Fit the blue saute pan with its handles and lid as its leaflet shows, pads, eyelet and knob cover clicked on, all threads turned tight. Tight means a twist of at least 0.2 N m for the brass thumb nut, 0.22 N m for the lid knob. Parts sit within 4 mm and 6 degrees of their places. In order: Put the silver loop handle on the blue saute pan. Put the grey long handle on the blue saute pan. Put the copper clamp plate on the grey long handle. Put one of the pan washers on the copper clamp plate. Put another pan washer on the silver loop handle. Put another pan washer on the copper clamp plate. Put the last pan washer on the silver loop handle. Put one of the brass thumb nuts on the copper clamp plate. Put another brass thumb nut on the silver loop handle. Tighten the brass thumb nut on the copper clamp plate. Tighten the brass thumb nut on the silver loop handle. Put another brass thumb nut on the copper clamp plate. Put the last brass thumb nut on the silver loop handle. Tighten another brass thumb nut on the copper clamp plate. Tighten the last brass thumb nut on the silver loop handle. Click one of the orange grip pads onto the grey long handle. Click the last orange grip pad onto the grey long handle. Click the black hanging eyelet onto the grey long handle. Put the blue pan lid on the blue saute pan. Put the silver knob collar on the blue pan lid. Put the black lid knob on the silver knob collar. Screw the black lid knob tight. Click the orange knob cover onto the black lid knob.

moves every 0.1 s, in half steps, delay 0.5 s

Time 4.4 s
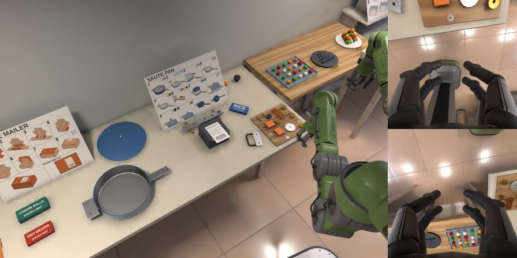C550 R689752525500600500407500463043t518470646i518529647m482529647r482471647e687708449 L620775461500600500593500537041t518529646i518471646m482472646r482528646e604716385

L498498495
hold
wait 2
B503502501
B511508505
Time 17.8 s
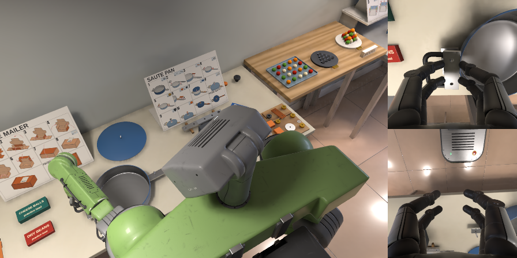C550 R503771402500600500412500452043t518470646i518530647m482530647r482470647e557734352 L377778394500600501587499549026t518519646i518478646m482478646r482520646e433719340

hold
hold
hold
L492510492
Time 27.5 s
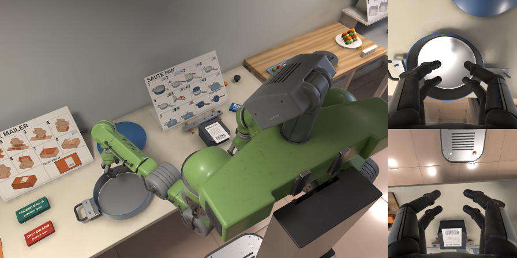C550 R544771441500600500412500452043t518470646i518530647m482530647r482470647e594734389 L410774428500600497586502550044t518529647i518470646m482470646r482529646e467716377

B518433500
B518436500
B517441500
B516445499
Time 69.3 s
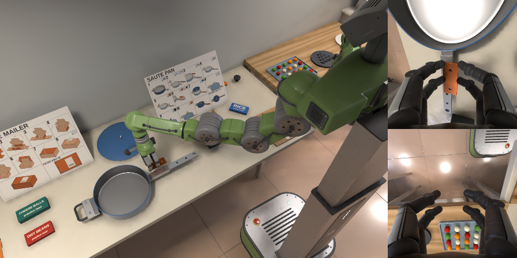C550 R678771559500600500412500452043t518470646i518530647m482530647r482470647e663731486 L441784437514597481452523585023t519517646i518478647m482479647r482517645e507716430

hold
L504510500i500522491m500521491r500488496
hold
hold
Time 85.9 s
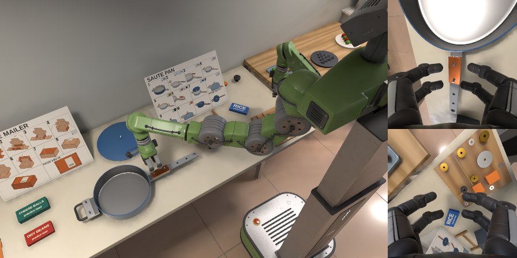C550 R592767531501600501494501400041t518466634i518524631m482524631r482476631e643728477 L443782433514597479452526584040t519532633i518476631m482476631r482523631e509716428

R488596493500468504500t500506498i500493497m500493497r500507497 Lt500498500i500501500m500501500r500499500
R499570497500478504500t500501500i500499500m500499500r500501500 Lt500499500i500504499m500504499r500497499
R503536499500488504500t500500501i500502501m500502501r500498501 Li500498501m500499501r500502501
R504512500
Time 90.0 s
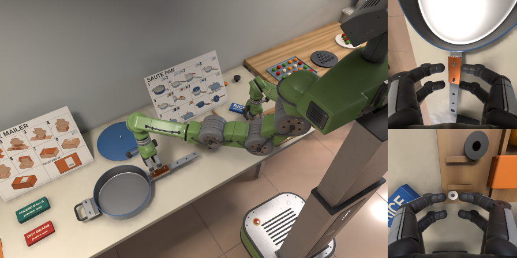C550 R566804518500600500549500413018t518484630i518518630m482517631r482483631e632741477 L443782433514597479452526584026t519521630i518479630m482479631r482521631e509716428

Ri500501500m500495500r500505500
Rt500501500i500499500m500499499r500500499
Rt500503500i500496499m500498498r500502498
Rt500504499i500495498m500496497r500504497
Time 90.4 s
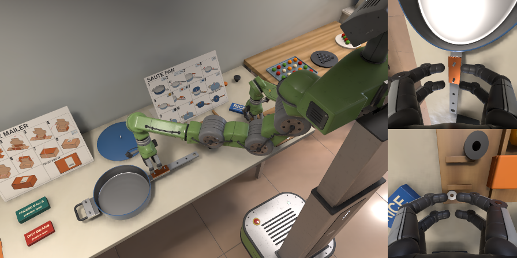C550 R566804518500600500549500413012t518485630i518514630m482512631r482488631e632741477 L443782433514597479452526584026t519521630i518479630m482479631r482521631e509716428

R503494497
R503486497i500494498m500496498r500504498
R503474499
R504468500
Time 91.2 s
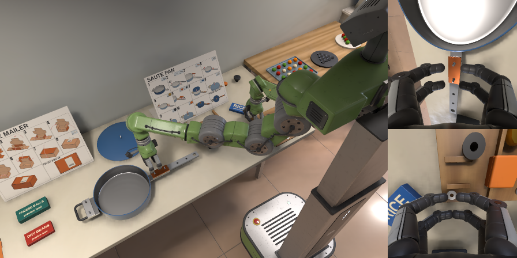C550 R566803518500600500549500413012t518486630i518514630m482506629r482494629e632741477 L443782433514597479452526584026t519521630i518479630m482479631r482521631e509716428

hold
hold
R524490510 L523486512502506501500
R548480525 L546478529504514500500
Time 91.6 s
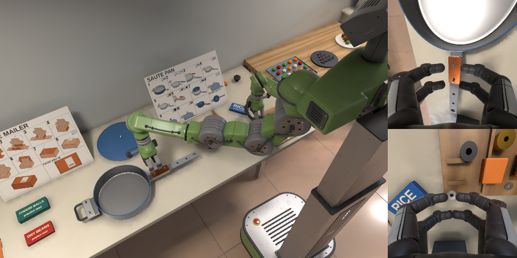C550 R566796518500600500549500413012t518485630i518513631m482506629r482494629e632739477 L443782433514597479452526584026t519521630i518479630m482479631r482521631e509716428

R576470540 L577478549505522498500
R594464550 L598484565508526497500
R603460558 L614492574508528497500
R605458559 L617496577507528494500
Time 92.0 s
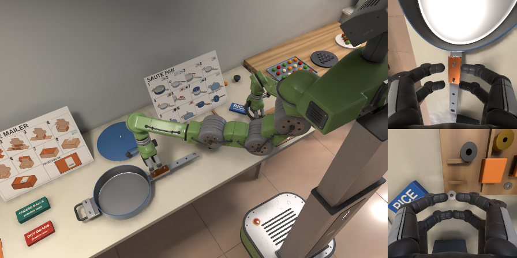C550 R566796518500600500549500413012t518485630i518513631m482506629r482494629e632738477 L443781433514597479452525584026t519521630i518479630m482479631r482521631e509716428

R605458559 L616500579507528494500
R605458559 L615500581509528495500
R606458562 L618500580508528497500
R605458559 L619500578506528496500e565518500
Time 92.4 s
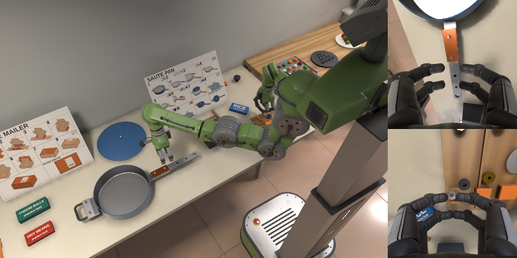C550 R583789527499600500549500413012t518485630i518513631m482506629r482494629e640737476 L459778444511598482467521592026t519521630i518479630m482479631r482521631e523719430

R603460558 L620500579506528496500e556524501
R597462553e513482525 L618500580508528497500
R577470543e509490524 L618500580508528497500
R554478530 L616500579506528496500
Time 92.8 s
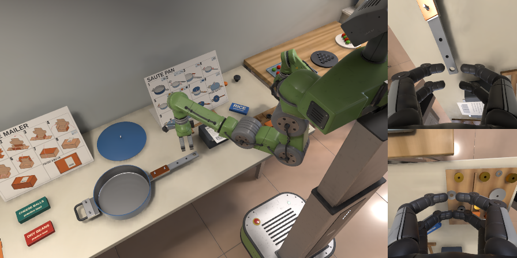C550 R604781540499600500549500413012t518485630i518513631m482506629r482494629e647733477 L483777461509598485486516598026t519521630i518479630m482479631r482521631e541722431

R528486517 L617500577506528496500
L619502576508528497500
L622500571508530497500
L625500564508530497500
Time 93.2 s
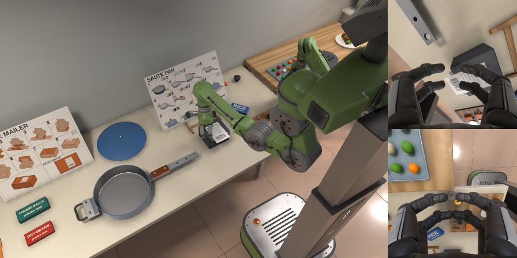C550 R625773551499600500549500413012t518485630i518513631m482506629r482494629e651728480 L507777478507599487507512599026t519521630i518479630m482479631r482521631e555726430

L631500555507530499500e527504512
L635500546507530499500
L638498534507530499500
L639500522507530499500
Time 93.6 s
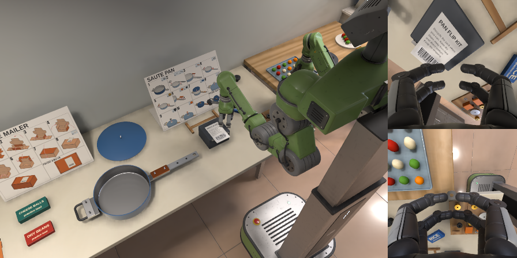C550 R630771554500600500549500413012t518485630i518513631m482506629r482494629e652727483 L532777494505599490527508596026t519521630i518479630m482479631r482521631e562728432

L640506509507530499500
L637518501507530499500
L621542498506532501500
L597562499506532501500
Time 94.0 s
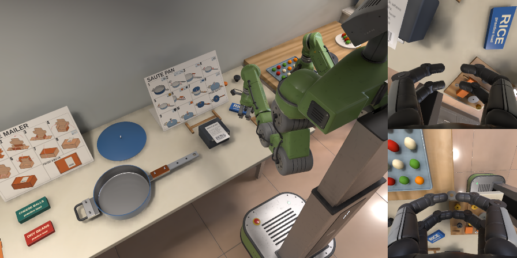C550 R630771554500600500549500413012t518485630i518513631m482506629r482494629e652727483 L559778505503600493547505588026t519521630i518479630m482479631r482521631e568729434

L557568499504526500500
L525558498505518498500
L507534499
L502514496
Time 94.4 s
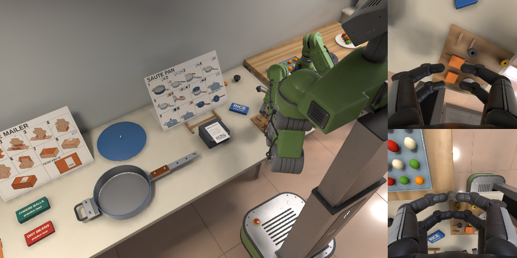C550 R630771554500600500549500413012t518485630i518513631m482506629r482494629e652727483 L587780507501600497565502576026t519521630i518479630m482479631r482521631e574732435

hold
hold
hold
hold
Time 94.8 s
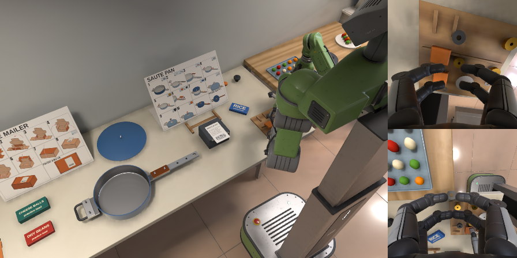C550 R630771555500600500549500413012t518485630i518513631m482506629r482494629e652727483 L598793508500600499577501564026t519521630i518479630m482479631r482521631e577739434

L497500497
R497498497
L497500497
hold
hold
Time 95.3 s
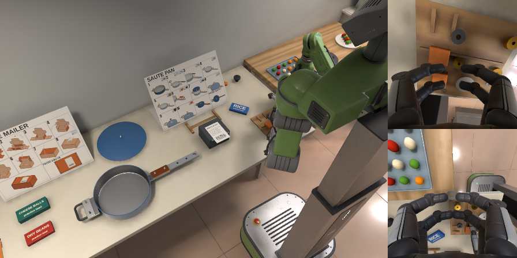C550 R630771554500600500549500413012t518485630i518513631m482506629r482494629e652727483 L598794508500600500577500564026t519521630i518479630m482479631r482521631e577740434

hold
B496500500
B483500500
B467500500
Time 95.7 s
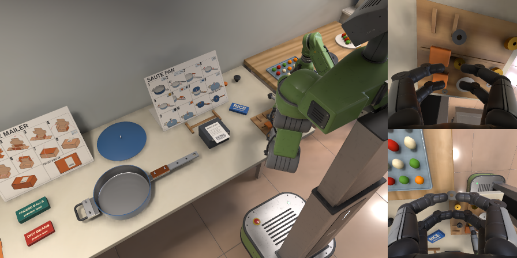C550 R630771554500600500549500413012t518485630i518513631m482506629r482494629e652727483 L597794507500600500577500564026t519521630i518479630m482479631r482521631e577740433

B454501500
B449501499
B453500499
B465500500
B483500500
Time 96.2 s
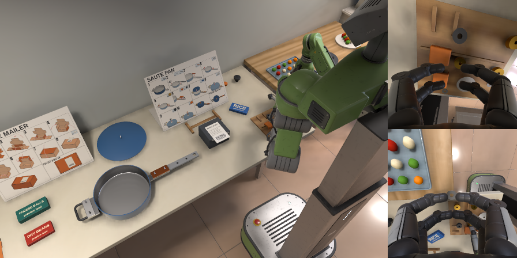C550 R630771553500600499549499413012t518485630i518513631m482506629r482494629e653727480 L598794506501600500577500564026t519521630i518479630m482479631r482521631e578740431

hold
hold
hold
hold
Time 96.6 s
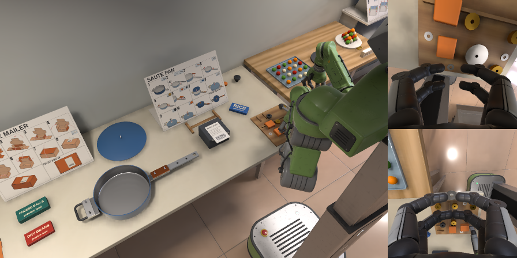C550 R641770533500600501549501413012t518485630i518513631m482506629r482494629e662727462 L609793486500600501577499564026t519521630i518479630m482479631r482521631e587740413

hold
hold
hold
hold
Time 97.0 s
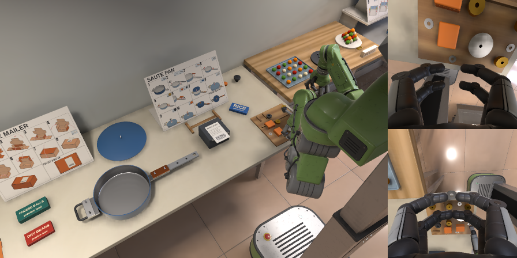C550 R642771532500600500549500413012t518485630i518513631m482506629r482494629e664727460 L610794485500600500577500564026t519521630i518479630m482479631r482521631e589740410

hold
hold
L499514497
L500530496
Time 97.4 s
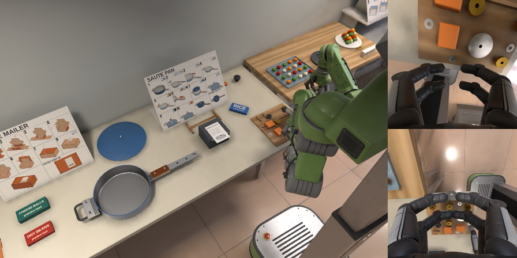C550 R643770530500600500549500413012t518485630i518513631m482506629r482494629e664727459 L610793483500600500577500564026t519521630i518479630m482479631r482521631e589740410

L499536497
L500534500
L499534502
L498530499
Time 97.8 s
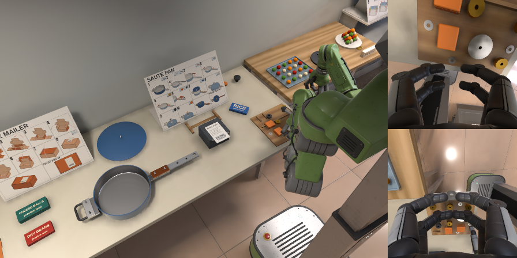C550 R642771531500600500549500413012t518485630i518513631m482506629r482494629e664727459 L610794485500600500577500564026t519521630i518479630m482479631r482521631e589740410

L499518497
hold
hold
Lt500498501i500502501m500503500r500497500
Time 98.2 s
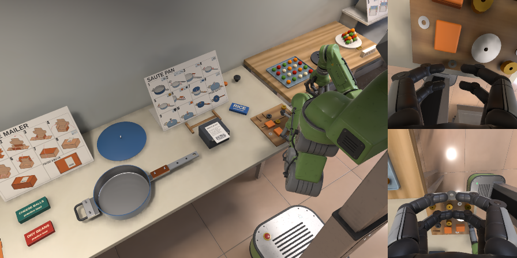C550 R643771531500600500549500413012t518485630i518513631m482506629r482494629e664727459 L610801484500600500577500564026t519521630i518479630m482479631r482521631e589742410

Lt500495501i500504501m500505500r500495500
Lm500505500r500495500
Li500504501m500505500r500495500
Lt500498501i500504501m500505500r500495500
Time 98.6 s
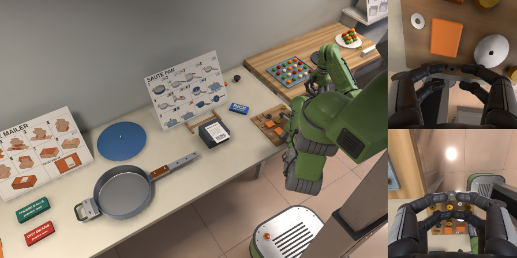C550 R643771531500600500549500413012t518485630i518513631m482506629r482494629e664727459 L610805485500600500577500564026t519521630i518479630m482479631r482521631e589744410

Li500504501m500505500r500495500
Lt500497500i500505500m500505500r500495500
Lt500497500i500505500m500505500r500495500
Lt500496500i500505500m500505500r500495500
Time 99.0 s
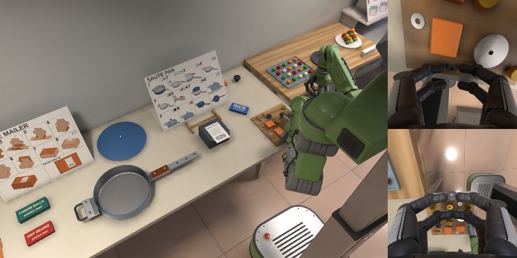C550 R643771531500600500549500413012t518485630i518513631m482506629r482494629e664727459 L610805485500600501577499564019t519517630i518482630m482483631r482517631e589744410

Lt500501500i500500501m500505500r500495500
Lt500500499i500501499m500501499r500499499
Lt500498499i500504498m500503498r500497498
L499502497t500496499i500505498m500504497r500496497
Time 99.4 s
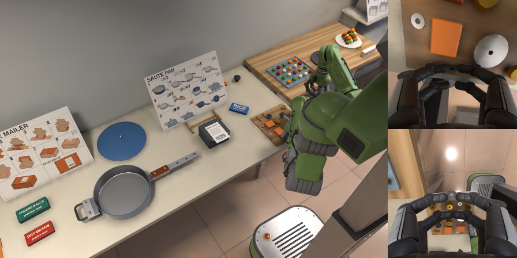C550 R643771531500600500549500413012t518485630i518513631m482506629r482494629e664727459 L610805485500600501577499564012t519515630i518486630m482488631r482512631e589744410

L499494497i500506498
L499486497m500504498r500496498
L501474498t500496498
L501468498
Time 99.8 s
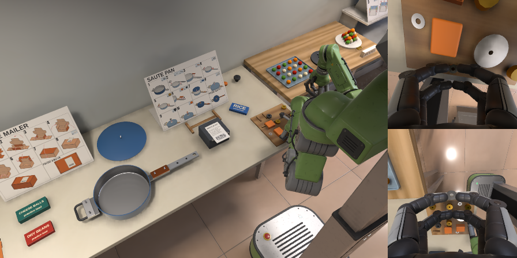C550 R643771531500600500549500413012t518485630i518513631m482506629r482494629e664727459 L610805485500600501577499564012t519514630i518487630m482493631r482507631e589744410

L499466497
L500470496
L501480498
L501492498
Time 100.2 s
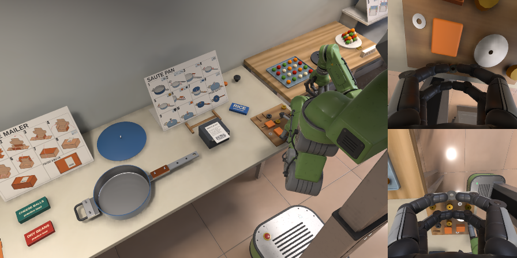C550 R643771531500600500549500413012t518485630i518513631m482506629r482494629e664727459 L610804485500600500577500564011t519514631i518487631m482494630r482506630e589743410

hold
hold
L494470499500476500500
L486442498500452500500
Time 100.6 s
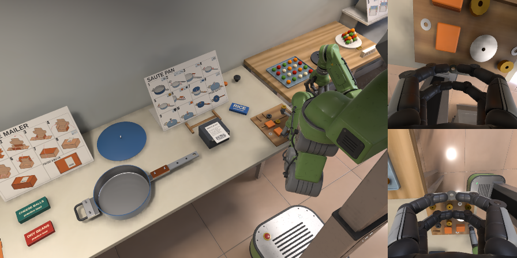C550 R643771531500600500549500413012t518485630i518513631m482506629r482494629e664727459 L610797484500600500577499564011t519514631i518487631m482494630r482506630e589741410

L472432499500436500500
R496498494500498500500 L456440500497428501500
R480500485500484500500e496508494 L437450503497424501500
R459504469500466500500e493510486 L424464504500424500500
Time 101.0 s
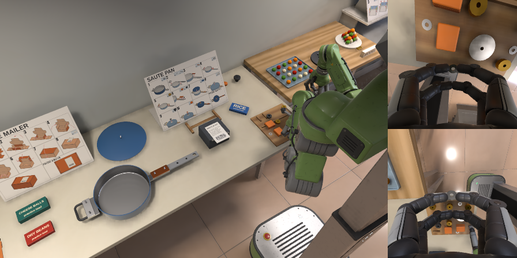C550 R643771531500600500549500413012t518485630i518513631m482506629r482494629e664727459 L610796484500600500576500565011t519514631i518487631m482494630r482506630e589741410

R438506453500450500500e490508478 L413478503500424500500
R421506441500438500500 L403486503499424502500
R414506436500430500500 L397492501499424502500
R413508435500428500500 L395498495499424502500
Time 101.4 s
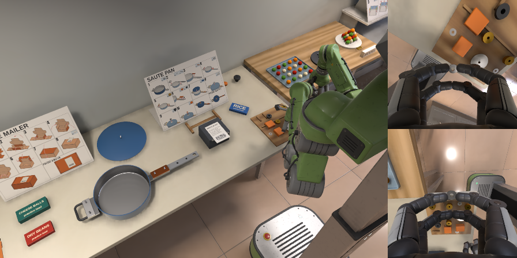C550 R642771530500600500550500414012t518485630i518513631m482506629r482494629e664727459 L603783485500600500538500592011t519514631i518487631m482494630r482506630e588738411

R413508435499428502500 L396500487500424500500
R413508435499428502500 L397500481499424502500
R413508435499428502500e478508495 L398500473499424502500e477494492
R413508435499428502500 L401498467499426502500e479490489
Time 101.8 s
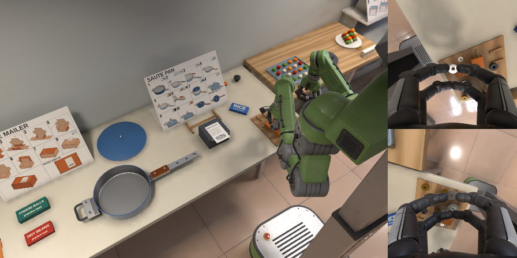C550 R628772521500600500579500439012t518485630i518513631m482506629r482494629e662728455 L584778486500600500483500599011t519514631i518487631m482494630r482506630e584737412

R413508435499428502500 L405498458499426502500
R413510435499428502500 L407500453499426502500
R412508437499428502500 L407500448499424502500e480502487
R414506438499428502500 L409500445499424502500e479500489
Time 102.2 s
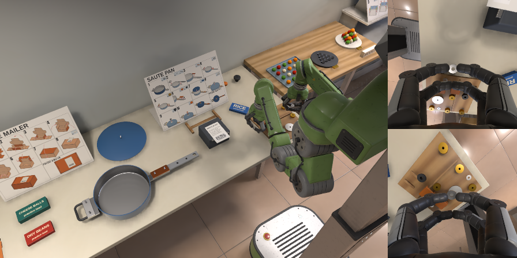C550 R609774508501600500599499488012t518485630i518513631m482506629r482494629e659728451 L562778484501600500433500575011t519514631i518487631m482494630r482506630e579739412

R414508438499428502500 L410498441499424502500e479500489
R413510435499428502500 L411498439499426502500e477498492
R414506438499430502500 L411498439499426502500e475496493
R414506438499428502500 L411500439499426502500
